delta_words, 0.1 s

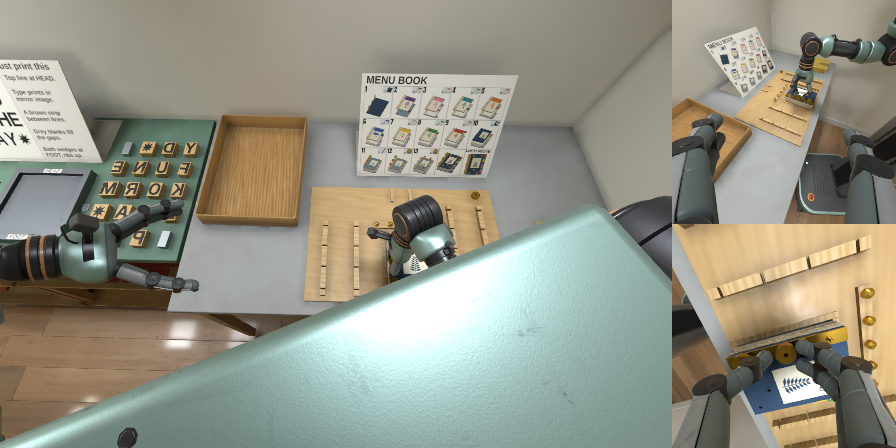R 149 731 259, 0 100 0, 26 0 97, 25, tips 0 -21 145, 12 21 146, -12 20 147. L -256 461 190, 81 50 32, 37 0 -93, 126, tips 0 75 145, 12 -74 147, -12 -74 147. Base. Camera 816, 0 90 44, 100 0 0

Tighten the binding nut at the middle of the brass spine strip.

R right 1 down 1 ccw 28 open 1t500500500i500500500m500500500 L right 0t500500500 B500500500
